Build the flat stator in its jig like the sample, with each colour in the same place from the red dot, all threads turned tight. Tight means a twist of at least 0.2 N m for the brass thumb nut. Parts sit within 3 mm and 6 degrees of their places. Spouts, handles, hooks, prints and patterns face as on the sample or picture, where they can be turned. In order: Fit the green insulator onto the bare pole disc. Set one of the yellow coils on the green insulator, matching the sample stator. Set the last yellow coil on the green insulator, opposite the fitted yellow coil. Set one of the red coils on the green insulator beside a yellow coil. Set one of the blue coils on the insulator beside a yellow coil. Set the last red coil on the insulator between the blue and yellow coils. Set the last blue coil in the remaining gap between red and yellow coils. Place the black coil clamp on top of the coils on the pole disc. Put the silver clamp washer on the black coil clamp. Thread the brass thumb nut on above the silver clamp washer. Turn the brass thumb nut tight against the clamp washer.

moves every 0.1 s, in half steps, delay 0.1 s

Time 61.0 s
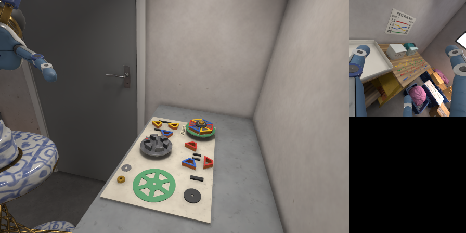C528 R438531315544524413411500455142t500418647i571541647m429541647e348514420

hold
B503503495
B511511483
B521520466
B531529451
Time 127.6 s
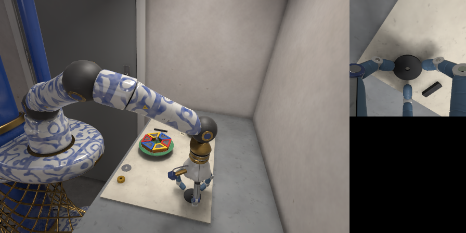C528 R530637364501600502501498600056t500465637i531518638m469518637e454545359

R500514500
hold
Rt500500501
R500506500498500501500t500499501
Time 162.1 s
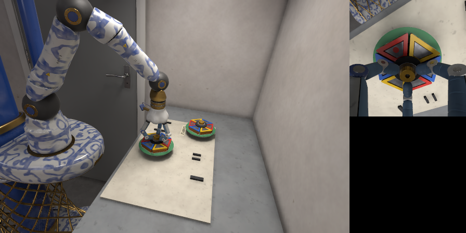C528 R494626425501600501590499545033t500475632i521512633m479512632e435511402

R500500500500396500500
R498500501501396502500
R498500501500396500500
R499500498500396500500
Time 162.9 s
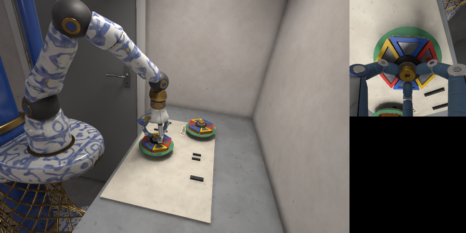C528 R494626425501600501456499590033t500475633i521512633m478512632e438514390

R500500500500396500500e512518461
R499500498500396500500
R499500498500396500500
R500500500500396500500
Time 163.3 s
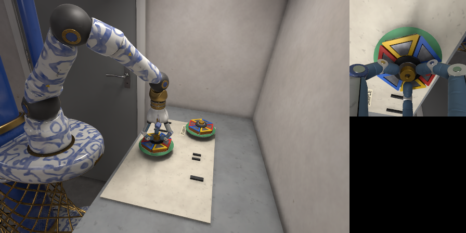C528 R494625425500600502405500532033t500475633i521512633m478512632e441518382

R501500502500396500500e517534452
R500500500500398500500
R500500500500416500500
R500500500500438500500
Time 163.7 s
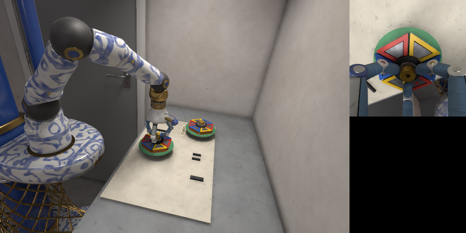C528 R494625425500600501409501458033t500475633i521512633m478512632e444524373

R500500500500466500500
hold
hold
Rt500503500i497499500m502499500
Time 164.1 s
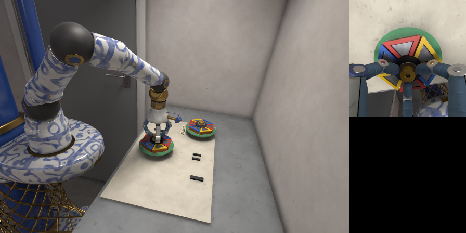C528 R494625425500600501420501440033t500475633i521512633m478512632e445526370

R499500498500504500500t500509500i493496500m507496500
R500502500500522500500t500512500i490494500m510494500
R500500500500546500500t500502500i498499500m503499500
R498500501500574500500t500502497i495497495m504498496
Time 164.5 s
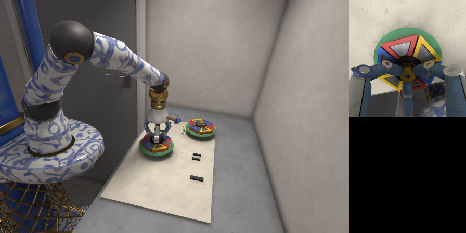C528 R494625425500600501414501449022t500482634i517509634m483510633e445526371

R497502499500596500500t500508492i486493488m512492489
R500500500500604500500t500514489i480489483m518488484
R500498500500604500500i481490485m516489486
R500496500500604500500t500513491
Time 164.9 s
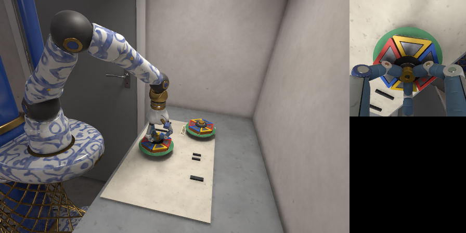C528 R494626425500600501401500517020t500482631i516509631m485510631e443521378

R500496500500604500500
R500496500500604500500
R500496500500604500500
R500496500500604500500
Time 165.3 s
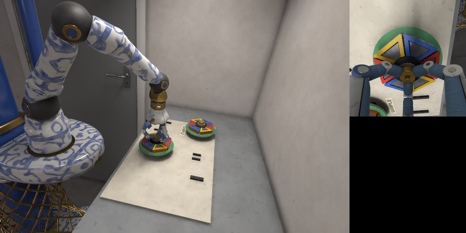C528 R494626425501600502442499581020t500482631i516509631m485510631e440516386

R500496500500604500500
R500496500500604500500
R500496500500604500500
R500496500500604500500
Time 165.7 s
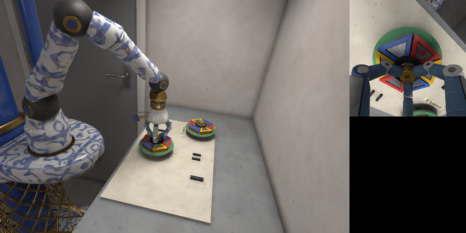C528 R494626425501600501516498599020t500482631i516509631m485510631e438514393

R500496500500604500500
R500496500500604500500
R500496500500604500500
R500496500500604500500
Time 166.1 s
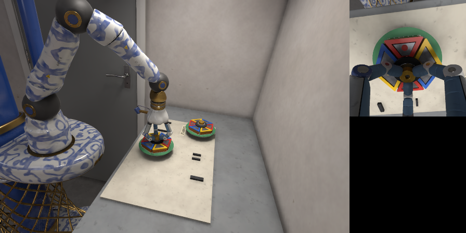C528 R494626425501600501581499559020t500482631i516509631m485510631e437512399

R500496500500604500500
R500496500500604500500
R500496500500604500500m515488487
R500496500500604500500
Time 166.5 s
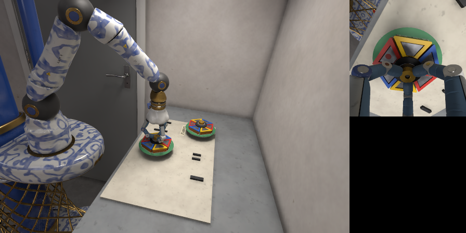C528 R494627425500600501597500476020t500482631i516509631m485510631e435511405

R500496500500604500500
R500496500500604500500
R498496501498604501500
R498496501498604501500e496498512
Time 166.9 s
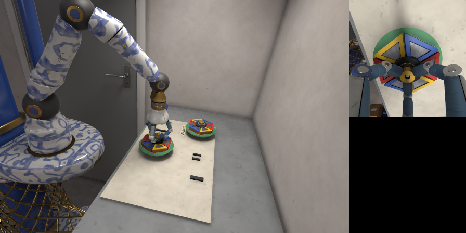C528 R494627425500600501560501420020t500482632i515509631m484509631e435511408

R500496500500604500500
R500496500500604500500
R500496500500604500500
R500496500499604498500
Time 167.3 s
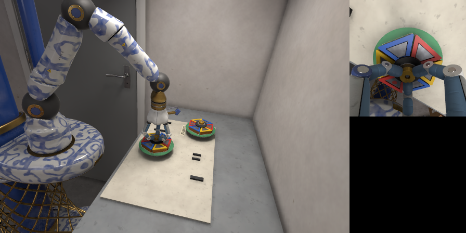C528 R494627425500600501486501401020t500482632i515509631m484509631e434511411

R500496500499604498500
R500496500500604500500
R500496500500600500500
R500496500500584500500i482490486m515487486
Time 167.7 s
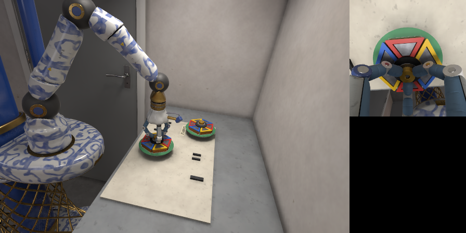C528 R494627425500600502421501439020t500482632i515509631m484509631e433511415

R500496500500562500500
R500496500500534500500
R500496500500512500500
hold
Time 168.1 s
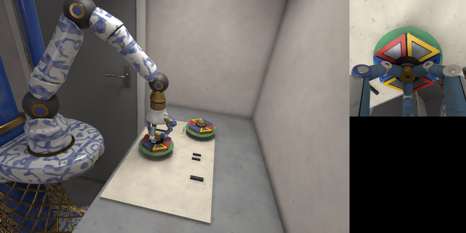C528 R494627425501600502404501473020t500482632i515509631m484509631e432511418

hold
R500498500500504500500t500507496i490495494m508493494
R500498500500506500500t500501500i499500500m501500500
R500498500500486500500t500499500i501500500m499500500e499502507
R500498500500456500500t500498500i501501500m499501500
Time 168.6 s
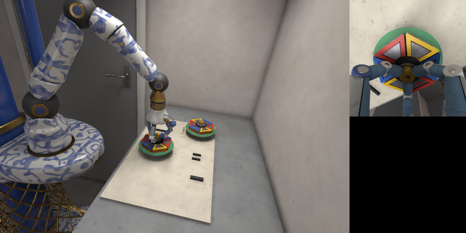C528 R494627425501600502403501476021t500481632i516509632m484509631e432511418

R500498500498424501500t500498499i502500499m499501499
R500498500498404501500t500497499i502500499m498501499
R500500500500394500500t500496499i503501499m497502499
R499500498501392502500t500497500
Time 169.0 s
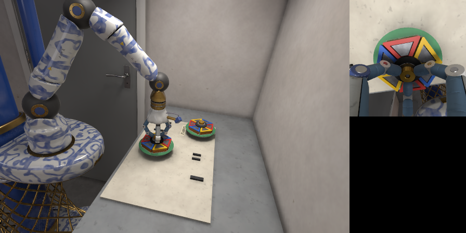C528 R494626425500600501434501425027t500478631i518510632m482511631e433511416

R499500498501394502500m499501500
R500500500500394500500t500499501i501501501m499500501
R500498500500392500500i501501501
R500498500500392500500i501501501m499500501
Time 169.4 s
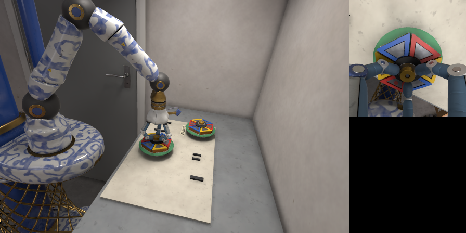C528 R494626425500600501508501400032t500475632i520511632m479512631e434511412

R500500500502394499500
R500500500500394500500
R500500500500394500500
R500500500501392502500
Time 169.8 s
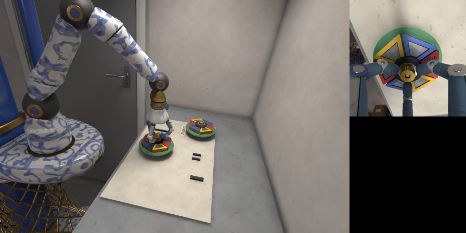C528 R494626425501600501570500429033t500475632i521512632m479512632e434511409

R500500500501392502500
R500498500500394500500
R500498500500394500500
R498500501500394500500
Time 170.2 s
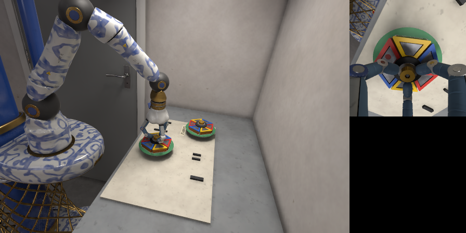C528 R494626425501600501600499501033t500475632i521512632m479512632e435511405

R500500500500392500500
R500500500500392500500
R500500500500394500500e507504469
R500500500500394500500
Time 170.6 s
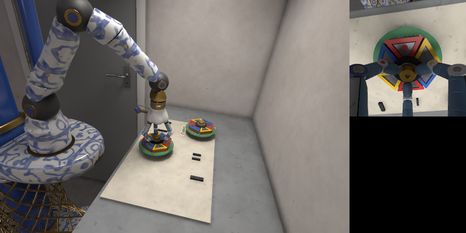C528 R494626425501600501561499579033t500475632i521512632m479512632e437512398

R499498498500394500500
R498498501500392500500
R498500501500392500500
R500500500500394500500
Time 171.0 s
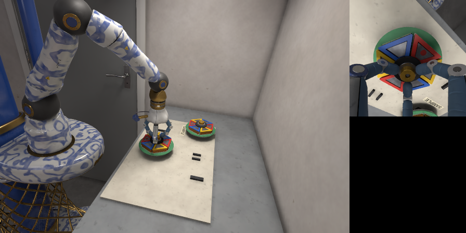C528 R494626425501600501485499599033t500475632i521512632m479512632e438513392

R500500500500394500500
R499500498500394500500
R499500498500392500500
R500500500500392500500
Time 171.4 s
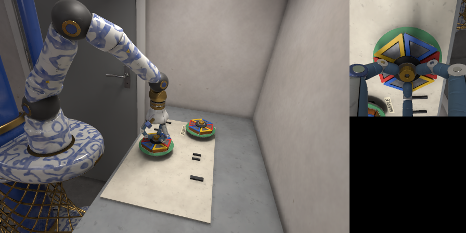C528 R494626425501600502419500558033t500475632i521512632m479512632e440516385

R500500500500394500500e516526455
R500500500500394500500
R502500499500394500500
R501498502500396500500e515532457
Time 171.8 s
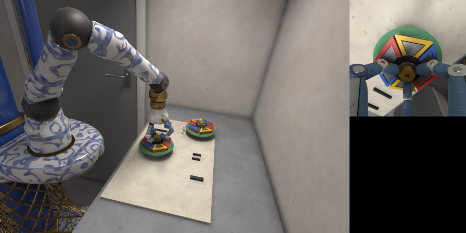C528 R494626425500600502400501492033t500475632i521512632m479512632e442520378

R500500500500414500500
R499500498500438500500e516536459
R500500500500466500500
hold
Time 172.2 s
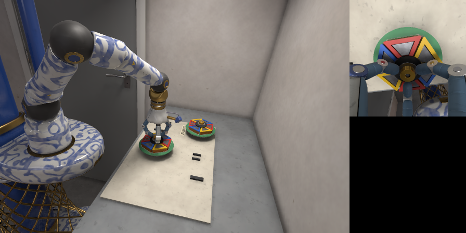C528 R494625425500600501425501434033t500475632i521512632m479512632e446527370

hold
hold
R500500500500502500500t500503500i498499500m502499500
R498502501500506500500t500509500i493496500m507496500
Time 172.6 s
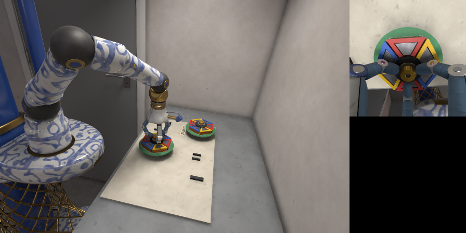C528 R494626425500600501428501430033t500475632i521512632m479512632e446528369

R498502501500526500500t500512500i490494500m510495500
R499500498500548500500t500502500i498499500m502499500
R499500498500574500500t500501497i495497495m504498496
R499502498500596500500t500508492i486493488m512493489
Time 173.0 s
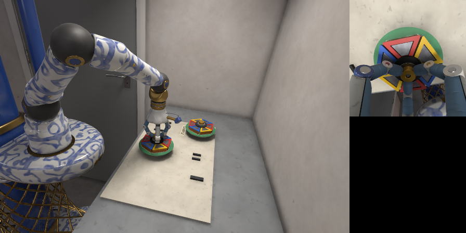C528 R494626425500600501413501451023t500481633i517510633m483510633e445525372

R500500500500606500500t500513490i482491485m517490486
R498498501500606500500t500513491i482490485m517490486
R498496501500606500500i482490486
R498496501500606500500
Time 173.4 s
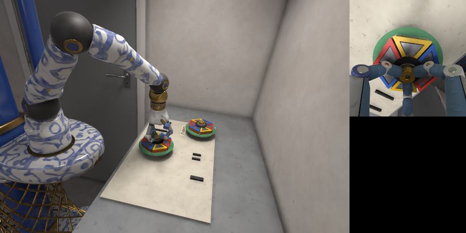C528 R494626425501600502404500526021t500481631i515509631m484509631e442519380

R500496500500606500500i483490486
R500496500500606500500
R500496500500608500500
R500496500500608500500
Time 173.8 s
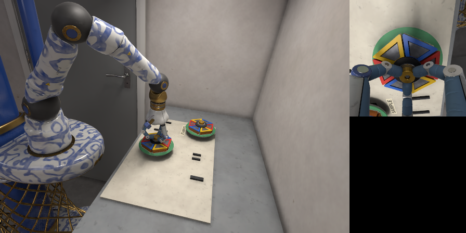C528 R494627425501600502452499587021t500482631i515509631m483508631e439515388

R500496500500606500500
R500496500500606500500
R500496500500606500500
R500496500500606500500
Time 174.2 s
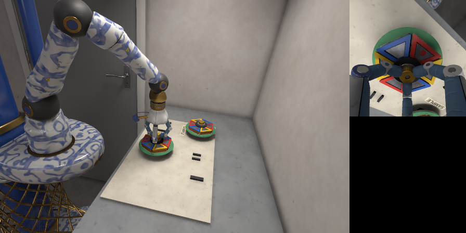C528 R494627425501600501529499596021t500482631i515509631m483508631e438513395

R500496500500606500500
R500496500500606500500
R500496500500606500500
R499496498500606500500i484489486m518491486e495496515
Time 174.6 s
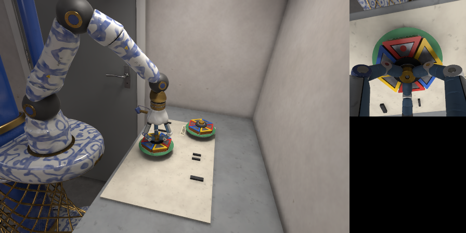C528 R494627425501600501584499555021t500482631i515509631m483508631e437512400

R499496498500606500500
R499496498500606500500
R498496501500606500500
R498496501500608500500
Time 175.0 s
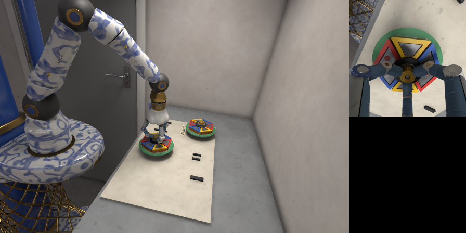C528 R494627425500600501598500479021t500482631i515509631m484509631e436511403

R497496499500608500500
R497496499500606500500
R498496501500606500500
R498496501500606500500
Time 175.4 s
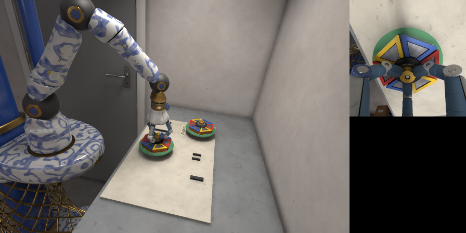C528 R494627425500600501553501415021t500482631i515509631m484509631e435511408

R498496501500606500500
R498496501498606501500
R500496500498606501500t500511492i485490488m516491488
R500496500500604500500t500509494i488492491m512493491
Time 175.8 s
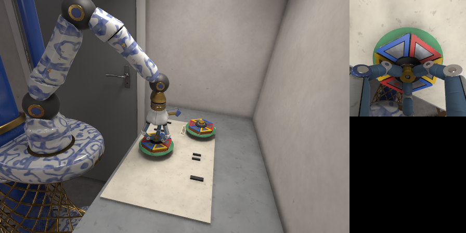C528 R494627425500600501467501406021t500481631i516509631m485509631e434511414

R500496500499586498500t500508495i488492492m511493492
R500496500500564500500t500510494i485493490m512490490
R500496500500536500500t500511492i482493487m513487488
Rt500513491i479494485m514485486
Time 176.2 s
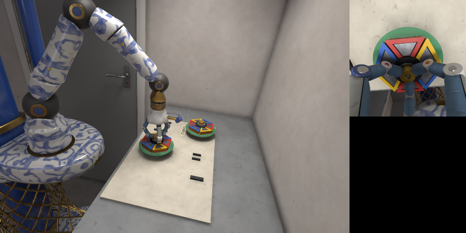C528 R494627425500600502421501438021t500482631i518505631m486513631e433511416

Ri479495486m514484486
Ri479496486m513483486
hold
hold
Ri478497485m513482485
R500494500
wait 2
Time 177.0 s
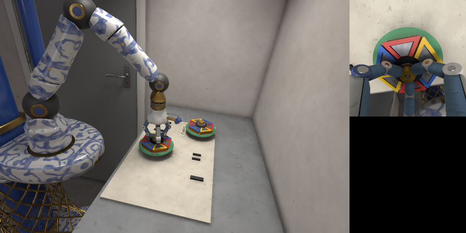C528 R494627425500600501420501440021t500482631i518505631m486512631e433511416

R500494500500530500500i478498485m513481485
R498494501500560500500
R498494501500570500500
R500494500500566500500e493502531
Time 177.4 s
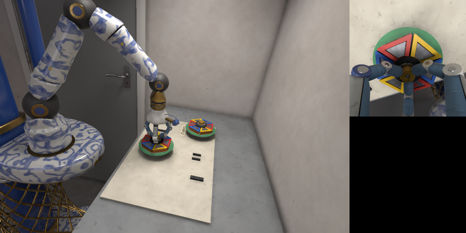C528 R494627425500600501407501463020t500482631i517506631m485510631e433511417

R500494500500544500500
Ri479498486m513482485
hold
hold
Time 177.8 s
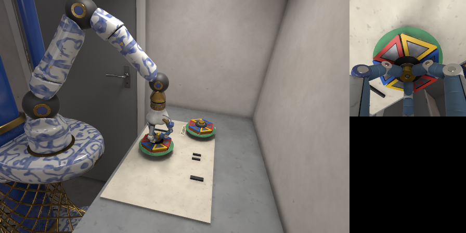C528 R494627425500600501401500487020t500482631i517507631m485510631e432511422

R500496500500508500500t500507496i489497494m508492494e496502517
Rt500500499i500499500m501500500e493504526
R500496500500486500500t500499500i501500500m499500500e494504522
R500496500500458500500t500498500i501501500m498500500
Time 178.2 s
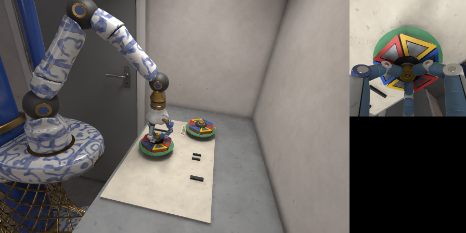C528 R494627425500600501401500489022t500481632i518507632m485511632e432512424

R500498500500428500500t500498500i501501499m498500499
R500498500500408500500t500497500i502501499m498501499
R500500500500400500500t500496500i503502499m497502500
R498500501500400500500i503502500
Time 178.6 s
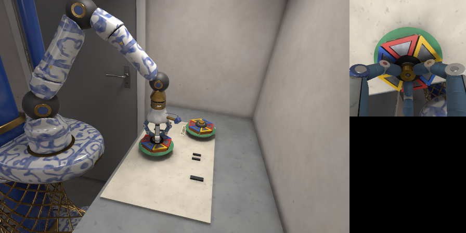C528 R494626425500600501429501430028t500477632i520509632m482512631e432511422

R499498498500400500500i502503501m497501501
R499498498500398500500t500499501
R500498500500398500500i500502501
R500500500500398500500
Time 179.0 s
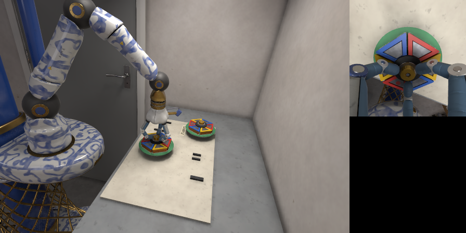C528 R494626425500600501487501401033t500475632i522511632m479513632e432511419

R500500500500398500500
R500498500500402500500
R500498500500418500500
R500498500500440500500
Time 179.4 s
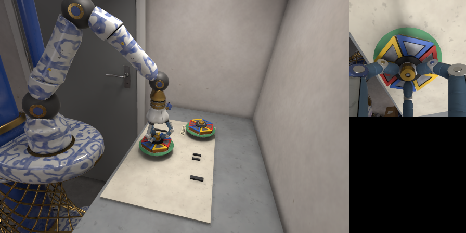C528 R494626425501600500557500418034t500475633i522512633m479513632e433510415

R500500500501466502500
hold
hold
hold
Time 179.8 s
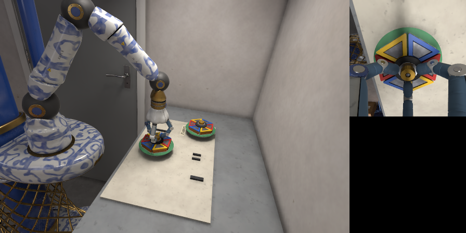C528 R494626425500600501573501432034t500475633i522512633m479513632e433511413

hold
hold
R500502500
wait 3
R500502500501500497500t500506500i495498500m504497501
R500504500501502497500t500512500i490495500m509494501
